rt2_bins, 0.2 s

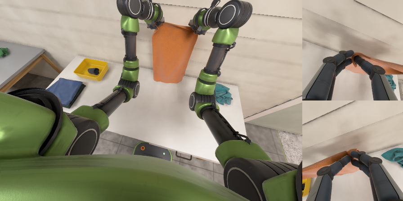R 739 -91 1351, 75 0 -66, -17 -97 -19, 0, tips 0 -12 145, 12 4 147, -12 3 145. L 738 135 1351, 75 0 -66, 17 -97 19, 0, tips 0 8 146, 12 -5 148, -12 -7 148. Base. Camera 100 15 1645, 47 11 -88, 22 -97 0

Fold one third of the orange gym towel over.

0 124 128 114 127 132 128 255 128 128 128 128 128 128 128 128 128 123 129 116 128 130 128 255 128 128 128 128 128 128 128 128 128 128 128 128
